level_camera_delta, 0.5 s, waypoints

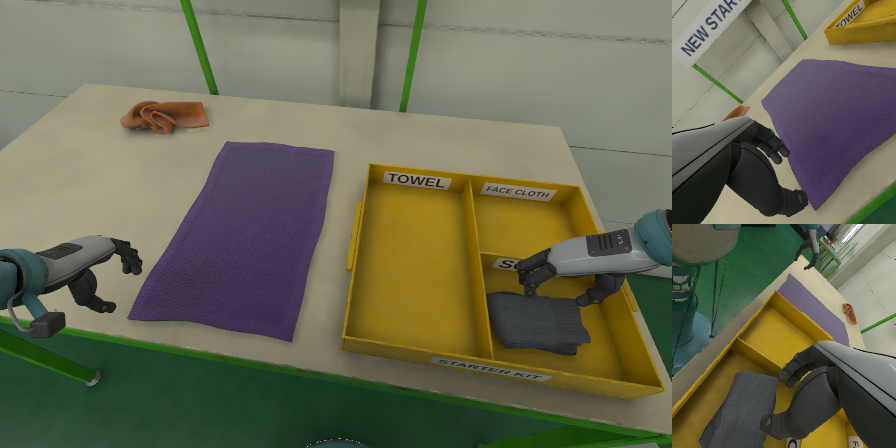R 326 437 212, 14 99 -3, -93 14 35, 49, tips 15 15 124, 21 79 126, 4 79 126. L -339 461 237, 0 100 1, -16 1 -99, 49, tips 15 -15 124, 21 -79 125, 4 -79 125. Base. Head -5 52. Camera 554, 0 79 62, 100 0 0

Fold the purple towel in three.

R380503509504543504501t500500500m500500500 L494532497501496500501t500500500i500500500m500500500 B500500500 E501500
